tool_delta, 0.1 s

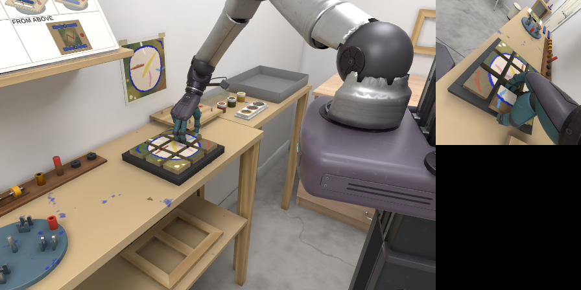R -84 480 926, 4 100 7, -56 8 -83, 60, tips 15 9 124, 24 84 125, 6 84 125, -10 43 58, -22 41 53. Base. Camera 1385, 1 49 87, 100 -2 0

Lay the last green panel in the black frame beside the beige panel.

R500499498489500500501t500501500i500499500m500500500r500500501l500500501 B500500500
